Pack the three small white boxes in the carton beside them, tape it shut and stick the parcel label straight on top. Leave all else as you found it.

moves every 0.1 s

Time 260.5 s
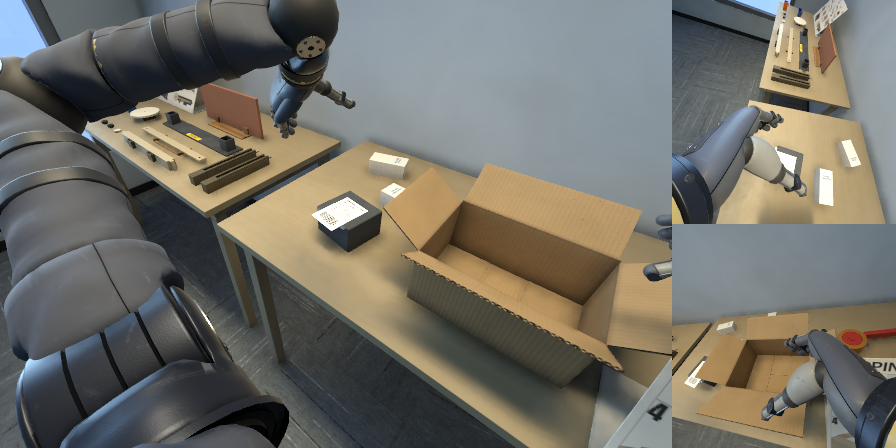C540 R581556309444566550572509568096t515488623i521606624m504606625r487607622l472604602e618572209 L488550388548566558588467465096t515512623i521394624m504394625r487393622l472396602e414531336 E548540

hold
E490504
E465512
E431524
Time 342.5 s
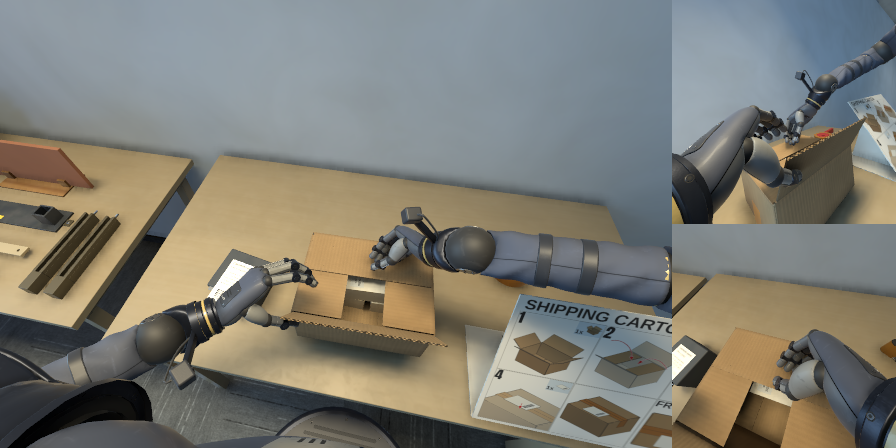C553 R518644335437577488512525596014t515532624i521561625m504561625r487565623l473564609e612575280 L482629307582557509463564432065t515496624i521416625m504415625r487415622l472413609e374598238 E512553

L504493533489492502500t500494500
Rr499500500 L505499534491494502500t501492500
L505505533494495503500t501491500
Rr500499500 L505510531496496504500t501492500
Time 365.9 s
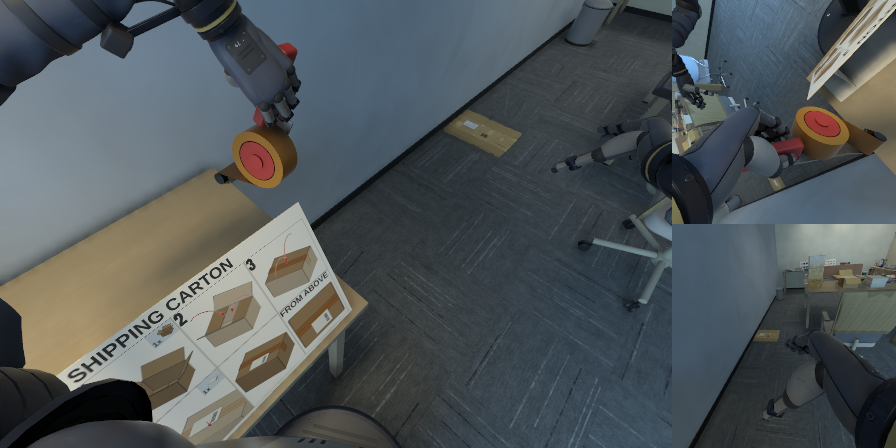C553 R598583352472573563581483556096t515487623i521605625m504606626r487607622l472605602e626588243 L470571360497582558428458556016t516470624i524439626m504440625r488441622l473443609e391544312 E512553

L541472479512505492500e507491504
L541473476512505491500e507491504
L539475471512506491500
L537478467512506491500m501510496r500504499l501502500
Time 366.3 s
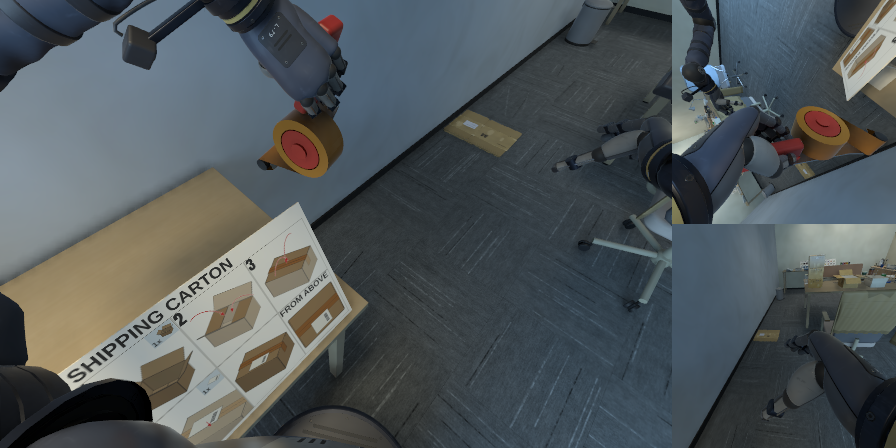C553 R598583352472573563581483556096t515487623i521605625m504606626r487607622l472605602e626588243 L488560350512569571427457554016t516470624i524439626m504440625r488441622l473443609e395541314 E512553

L536482464511507490500
L533484465510507490500
L520490477506505494500r501505498
hold
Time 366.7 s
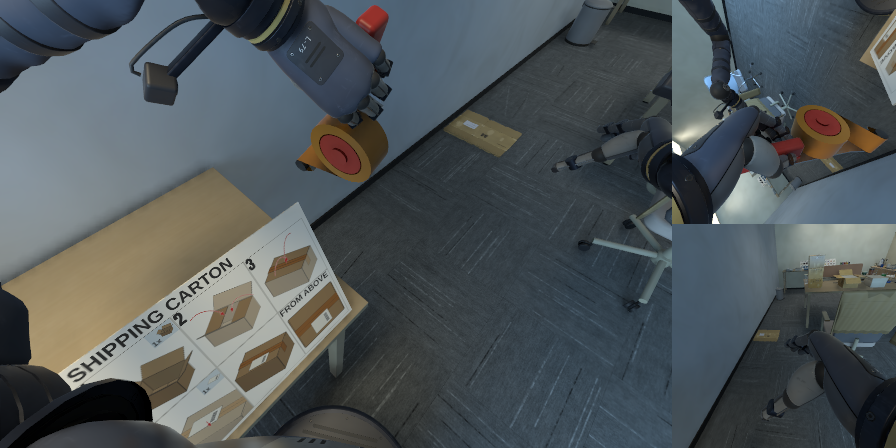C553 R598583352472573563581483556096t515487623i521605625m504606626r487607622l472605602e626588243 L500554339524559577427459554016t516470624i524439626m505440626r488441622l473443609e398539316 E512553

hold
hold
L499500500501500500500i495526488l501503499
hold
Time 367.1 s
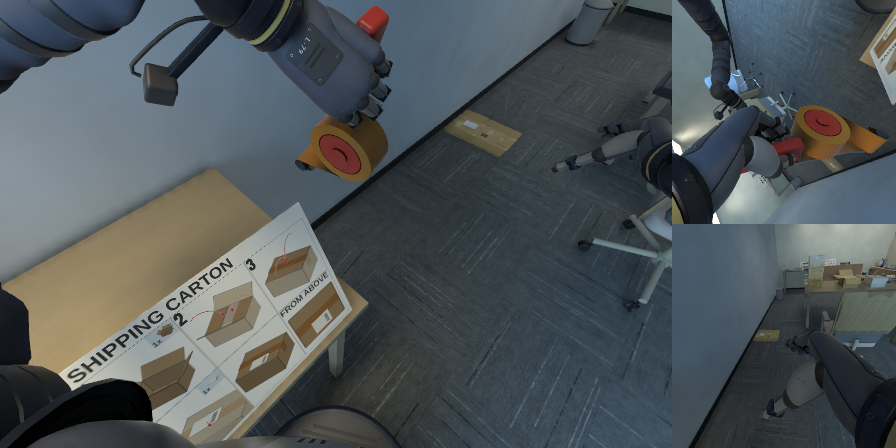C553 R598583352472573563581483556096t515487623i521605625m504606626r487607622l472605602e626588243 L500555339525558577427459554016t516470624i523439626m505440626r488442622l473443609e398539316 E512553

B495500499
B487500496
B478500492
B470500489
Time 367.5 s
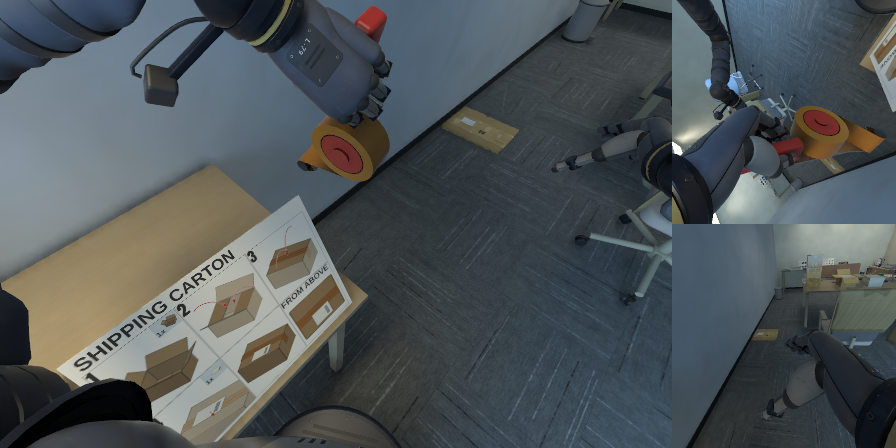C553 R598584351472573562581484556096t515487623i521605625m504606626r487607622l472605602e626588244 L500555339525559577427459554016t516470624i522439626m505440626r488442622l473444609e398539316 E512553

B461501486
L500497496l502501499 B453501484
B446501483
B441501483
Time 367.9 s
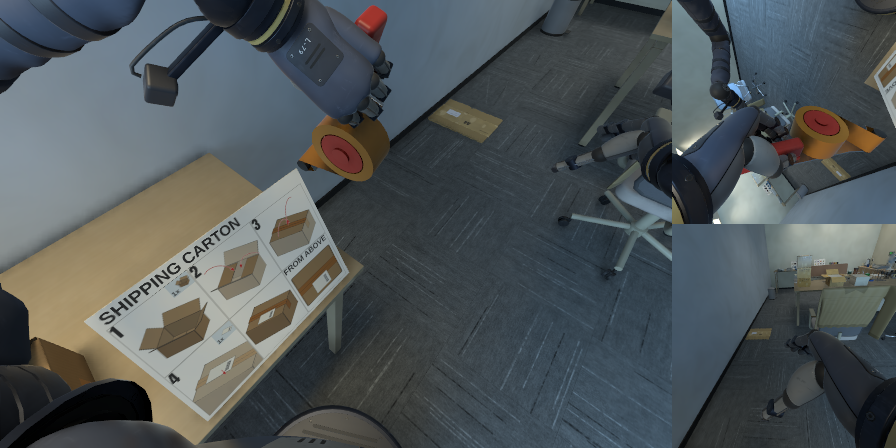C553 R598584352472573563581484556096t515487623i521605625m504606626r487607622l472605602e626588247 L500555339524558577427459554016t516470624i522439626m505440626r488442622l474444609e398539318 E512553

L499498497501500499500l501500500 B436501480
B433501479
R500499498 B430502478
B429502478
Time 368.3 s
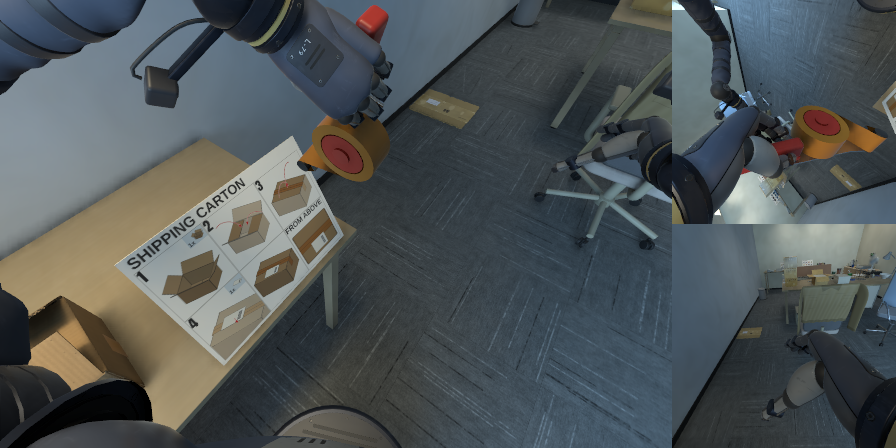C553 R598583352472573563581483556096t515487623i521605625m504606626r487607622l472605602e626588248 L500554339525558578427459554016t516470624i522439626m505440626r488442622l474443609e398539318 E512553

B430502479
B431501480
B433501480
B437501481
